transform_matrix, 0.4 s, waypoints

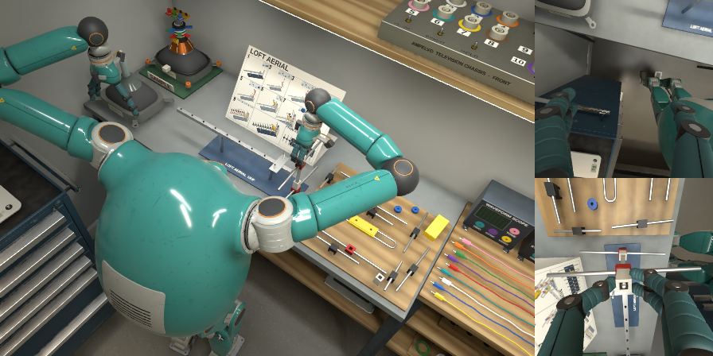R 411 -164 207, -1 6 -100, -99 12 2, 16, tips 0 -17 145, 12 16 146, -12 16 147. L 215 377 333, 0 0 -100, 0 -100 0, 126, tips 0 75 145, 12 -74 147, -12 -74 147. Base. Camera -432 -409 1186, 57 24 -78, 46 -89 6
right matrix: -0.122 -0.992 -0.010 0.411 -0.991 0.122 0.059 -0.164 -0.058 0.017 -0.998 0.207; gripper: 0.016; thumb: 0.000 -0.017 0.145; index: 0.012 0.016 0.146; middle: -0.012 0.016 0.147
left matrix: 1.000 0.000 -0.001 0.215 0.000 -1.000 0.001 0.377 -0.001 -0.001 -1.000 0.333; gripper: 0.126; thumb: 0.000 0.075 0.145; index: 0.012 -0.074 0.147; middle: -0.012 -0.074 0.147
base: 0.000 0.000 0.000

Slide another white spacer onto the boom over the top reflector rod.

right matrix: -0.119 -0.993 0.017 0.411 -0.951 0.118 0.285 -0.166 -0.285 0.018 -0.958 0.163; gripper: 0.001; thumb: 0.000 -0.009 0.142; index: 0.012 0.009 0.144; middle: -0.012 0.009 0.144
